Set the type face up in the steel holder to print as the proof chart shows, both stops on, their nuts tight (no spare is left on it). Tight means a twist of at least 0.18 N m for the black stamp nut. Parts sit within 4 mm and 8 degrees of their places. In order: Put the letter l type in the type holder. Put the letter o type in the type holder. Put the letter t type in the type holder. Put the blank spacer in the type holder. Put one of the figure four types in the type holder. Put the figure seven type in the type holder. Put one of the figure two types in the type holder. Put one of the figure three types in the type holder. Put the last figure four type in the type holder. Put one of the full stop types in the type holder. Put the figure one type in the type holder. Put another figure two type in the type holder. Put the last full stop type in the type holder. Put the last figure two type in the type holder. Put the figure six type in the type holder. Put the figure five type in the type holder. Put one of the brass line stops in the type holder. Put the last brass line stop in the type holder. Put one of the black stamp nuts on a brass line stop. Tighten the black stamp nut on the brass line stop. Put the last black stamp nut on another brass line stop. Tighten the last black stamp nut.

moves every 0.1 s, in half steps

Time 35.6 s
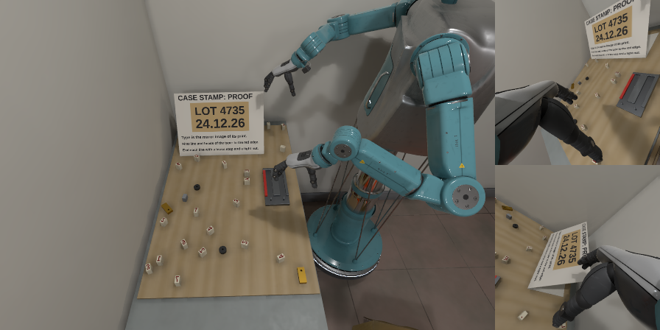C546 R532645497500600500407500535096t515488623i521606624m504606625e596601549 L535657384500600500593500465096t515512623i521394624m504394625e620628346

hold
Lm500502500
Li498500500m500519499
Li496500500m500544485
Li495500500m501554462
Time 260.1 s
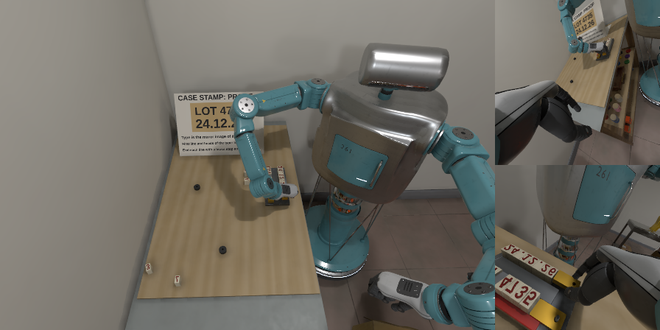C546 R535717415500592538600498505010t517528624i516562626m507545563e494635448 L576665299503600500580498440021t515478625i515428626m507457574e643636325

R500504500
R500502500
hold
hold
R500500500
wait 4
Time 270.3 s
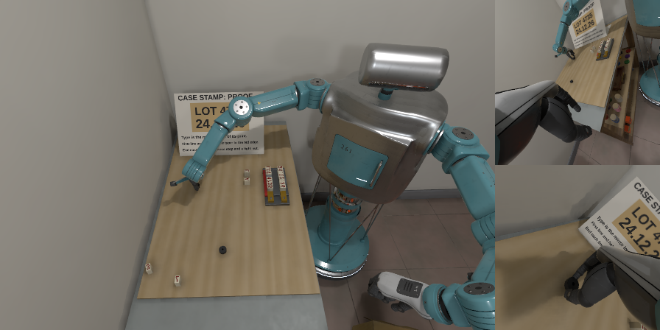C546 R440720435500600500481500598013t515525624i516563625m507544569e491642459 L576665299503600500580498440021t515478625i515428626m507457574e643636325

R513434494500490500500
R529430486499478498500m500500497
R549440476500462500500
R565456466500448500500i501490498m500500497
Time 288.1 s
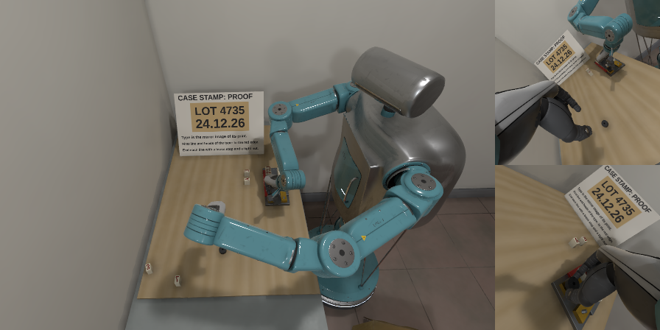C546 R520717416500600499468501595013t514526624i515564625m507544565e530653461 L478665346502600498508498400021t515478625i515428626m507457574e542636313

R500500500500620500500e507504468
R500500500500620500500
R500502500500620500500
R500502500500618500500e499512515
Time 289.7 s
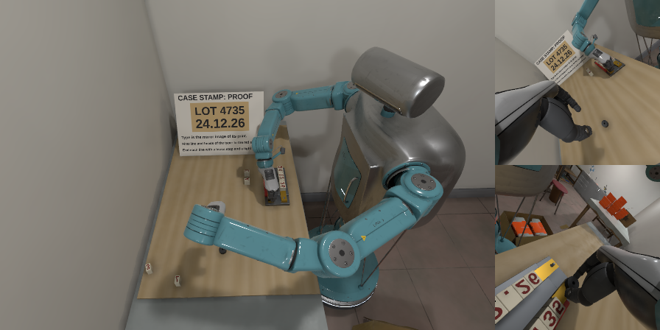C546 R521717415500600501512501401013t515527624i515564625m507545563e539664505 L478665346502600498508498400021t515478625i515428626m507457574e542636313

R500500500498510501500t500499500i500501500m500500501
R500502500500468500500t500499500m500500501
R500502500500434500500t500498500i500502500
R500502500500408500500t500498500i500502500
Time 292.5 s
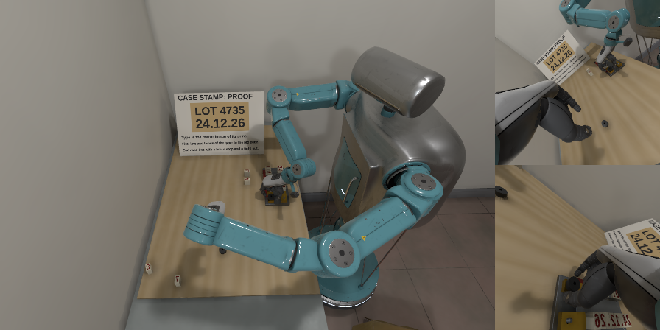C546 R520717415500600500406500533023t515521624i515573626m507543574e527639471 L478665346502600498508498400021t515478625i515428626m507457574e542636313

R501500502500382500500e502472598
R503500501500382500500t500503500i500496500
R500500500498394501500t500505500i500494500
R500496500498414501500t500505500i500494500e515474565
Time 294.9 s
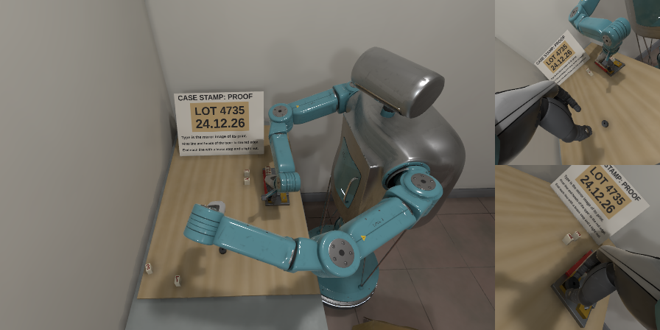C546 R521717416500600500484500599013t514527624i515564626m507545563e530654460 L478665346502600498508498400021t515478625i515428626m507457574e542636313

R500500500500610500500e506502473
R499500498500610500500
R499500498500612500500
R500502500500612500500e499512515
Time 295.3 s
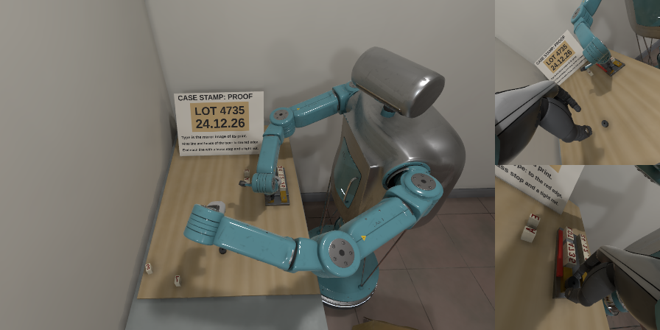C546 R521717416500600500561500579013t515527624i515564626m507545563e532656457 L478665346502600498508498400021t515478625i515428626m507457574e542636313

R498502501500610500500
R497500499501610502500
R498500501499612503500
R498502501498612501500t502509498i502489496
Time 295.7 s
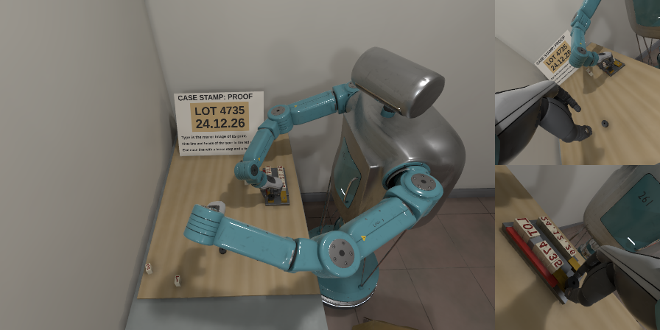C546 R521717415500600500599500511013t515527624i515564626m507545563e531659466 L478665346502600498508498400021t515478625i515428626m507457574e542636313

R498502501498612501500
R498500501500612500500
R498500501498612501500
R498500501498612501500
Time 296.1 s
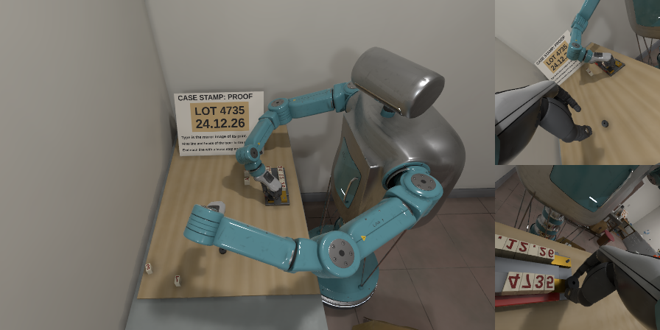C546 R521718415500600501576500435013t516527624i516564625m507545563e533663486 L478665346502600498508498400021t515478625i515428626m507457574e542636313

R498500501498612501500
R498500501498610501500
R498500501499598503500
R500500500499580503500t501507498i501492498
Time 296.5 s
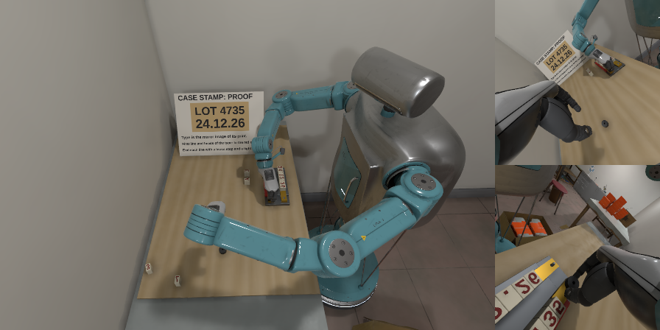C546 R520718415500600501512501401013t516527624i516564625m507545563e539664504 L478665346502600498508498400021t515478625i515428626m507457574e542636313

R500500500498546501500t500502500i500497500
R501500502498508501500t500499500i500501500
R500500500498468501500i500501500
R500500500500436500500t500499500i500502500
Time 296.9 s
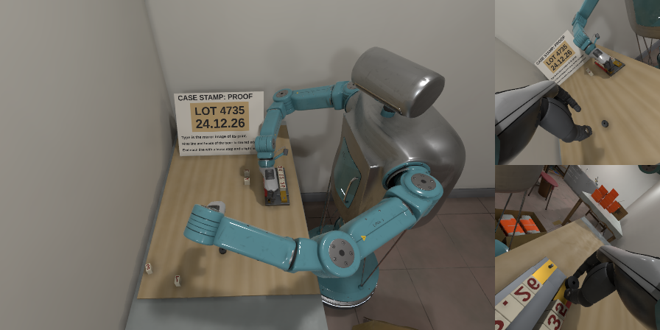C546 R520718415500600500515500401016t516525624i515566626m507545563e540664506 L478665346502600498508498400021t515478625i515428626m507457574e542636313

R500500500501408502500t500498500i500502500
R502500499500390500500t500496500i500505500m500500502
R502500499500380500500i500506500m500499506
R502498499500378500500i500504500
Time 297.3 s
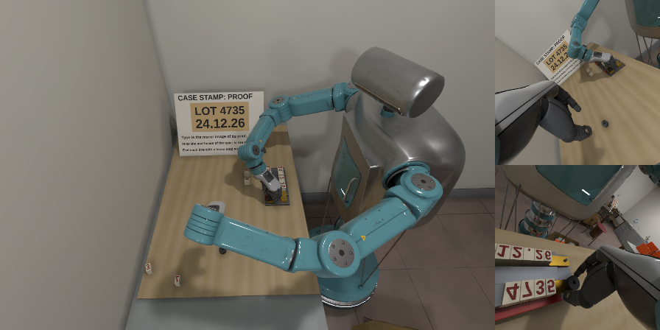C546 R521718415500600500581500441021t516522624i515572626m507544567e534663491 L478665346502600498508498400021t515478625i515428626m507457574e542636313

R502500499500380500500m499500506
R500500500501380502500t499499500m499500506
R501500502503380501500e492468396
R499500503503380503500
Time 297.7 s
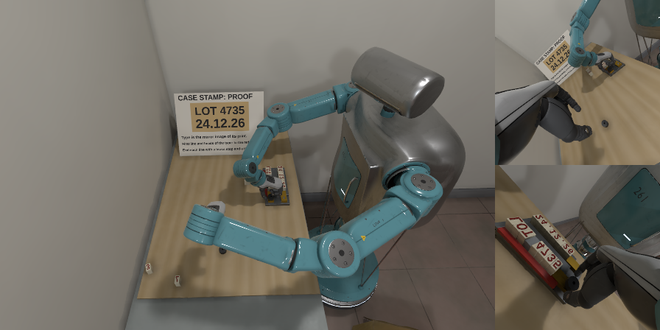C546 R521718415501600499597499523023t515521624i515573626m506543573e530658468 L478665346502600498508498400021t515478625i515428626m507457574e542636313

R499500503503380503500m500500501
R498500501501380502500m500500501
R498500501501380502500
R498500501501380502500
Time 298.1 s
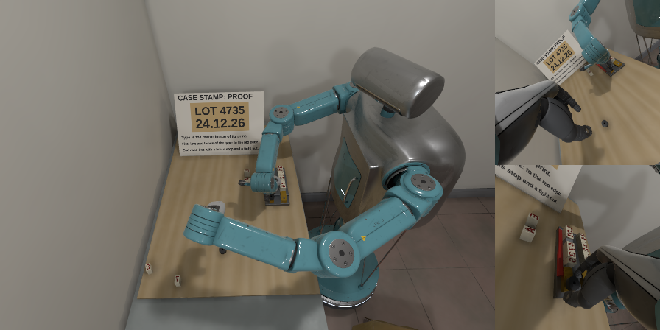C546 R521718416500600499545501589023t515521624i515573626m506543574e531653457 L478665346502600498508498400021t515478625i515428626m507457574e542636313

R499500503501380502500e498492501
R498500501501380502500e498506520
R498500501500380500500e495510535
R499502498500390500500
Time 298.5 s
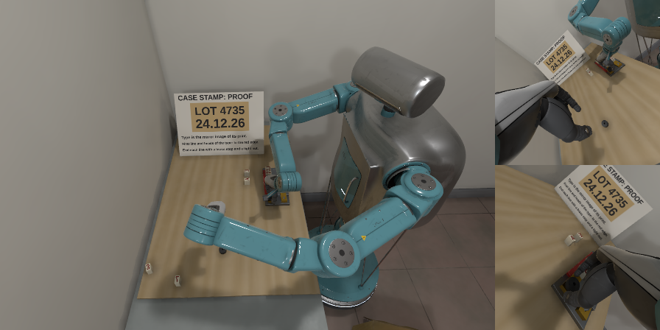C546 R520718416500600500460500592023t515521624i515573626m506543574e530652460 L478666346502600498508498400021t515478625i515428626m507457574e542636313

R500502500500430500500
hold
R502500499500496500500
hold
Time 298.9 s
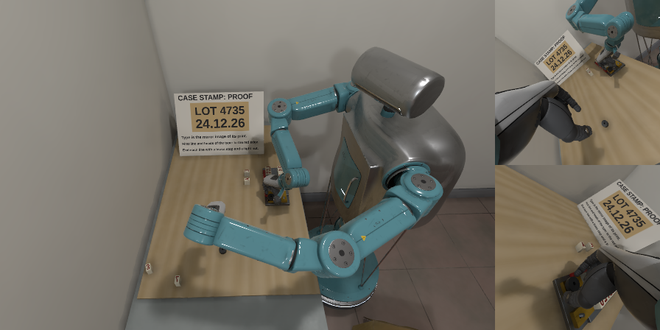C546 R520718416500600500442500581023t515521624i515573626m506543574e529650463 L478665346502600498508498400021t515478625i515428626m507457574e542636313

hold
R497500499500454500500e493454511
R497500499500404500500
R498498501500382500500e491446562
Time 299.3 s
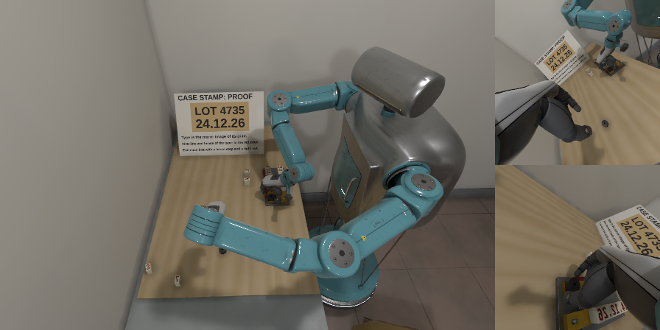C546 R520718415500600500413500549023t515521624i515573626m506543574e528643466 L478665346502600498508498400021t515478625i515428626m507457574e542636313

R502500499500382500500
R500500500500382500500e501462588
R500498500500384500500t500502500i500497500
R500498500499396498500t500505500i500494500
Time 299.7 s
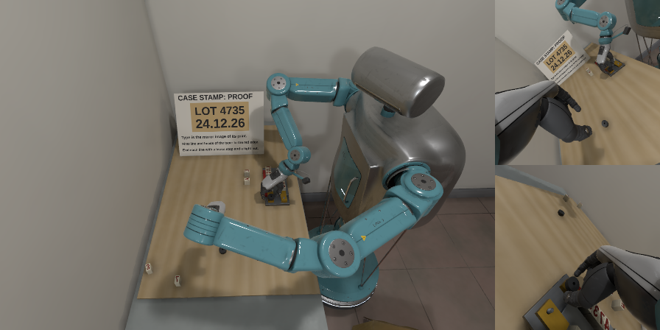C546 R520718415500600501406500467021t515522624i515572626m506543574e528634483 L478665346502600498508498400021t515478625i515428626m507457574e542636313

R500498500499414498500e514480569
R499500498497448499500t500504500i500494500
R498500501t500503500i500494500
Rt500499500i500494500
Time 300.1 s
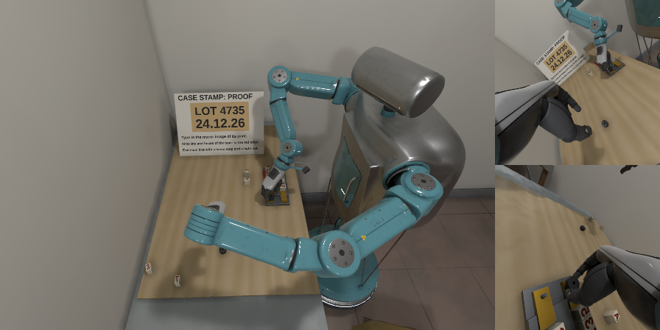C546 R520718415500600500421500439014t515525624i515566626m506543574e530631493 L478665346502600498508498400021t515478625i515428626m507457574e542636313

Rt500502500i500497499
Rt500506499i500493498m500500498
R500500500500518500500t500511498i501490497m500500497
R500500500500550500500m500500497
R500500500500582500500t501511498m500500497
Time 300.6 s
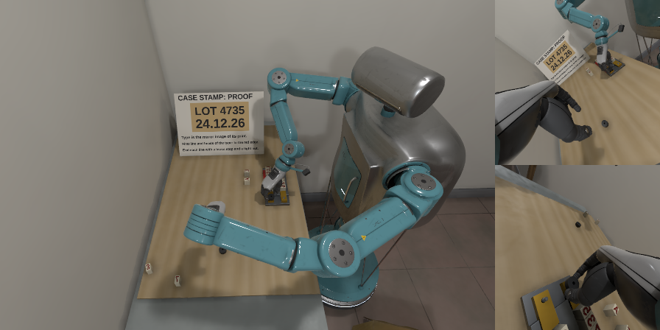C546 R520718415500600500412500453013t514526624i515564626m506544571e529634490 L478665346502600498508498400021t515478625i515428626m507457574e542636313

R498500501500604500500m500500497
R498502501501614502500t502511497i501490497m500500497
R500500500503618501500t502512497m500500497
R501500502502620499500m500500497e504544415
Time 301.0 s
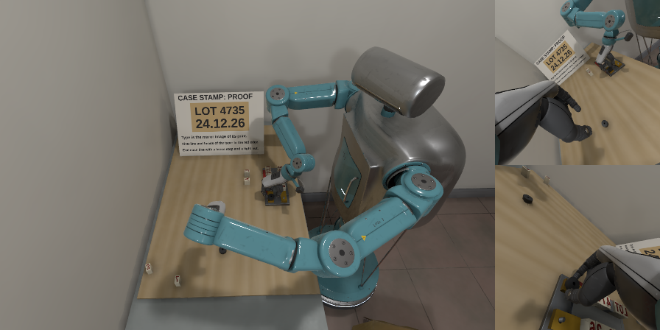C546 R520718416500600499404500529013t514526624i515563625m506544568e528645475 L478665346502600498508498400021t515478625i515428626m507457574e542636313

R501500502502620499500m500500497e507518418
R500500500501618502500e513542437
R500500500501618502500m500500497
R501502502500618500500e512528458
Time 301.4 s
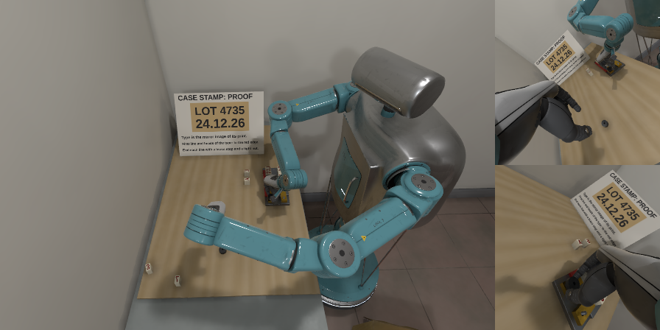C546 R520718416500600499461501592013t513526624i515564625m506544564e530654462 L478665346502600498508498400021t515478625i515428626m507457574e542636313

R500500500502618499500e509502462
R502500499500618500500t504511497m500501499
R502500499500618500500e504516494
R500500500500618500500
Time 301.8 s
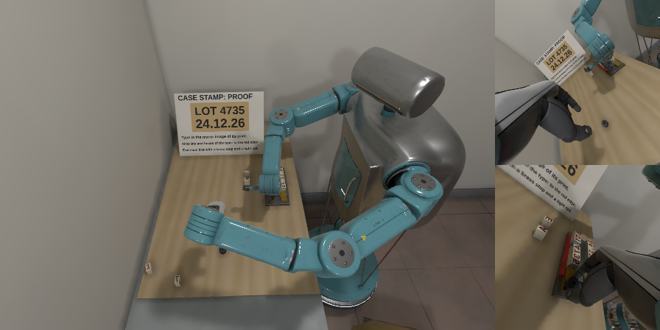C546 R521718416500600500544500590013t515527624i515564625m506545562e531656457 L478665346502600498508498400021t515478625i515428626m507457574e542636313

R499500498501618502500e496504527
R500500500501618502500
R498500501500618500500
R498500501498618501500
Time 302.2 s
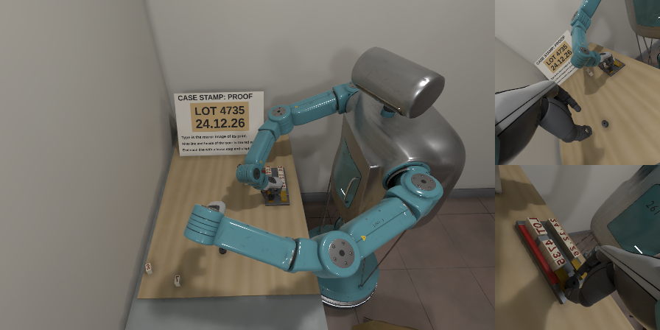C546 R521718415500600500597500525013t515527624i515564625m506545562e531658465 L478665346502600498508498400021t515478625i515428626m507457574e542636313

R498500501498618501500e504530597
R498500501498618501500
R498500501500618500500
R498500501500618500500
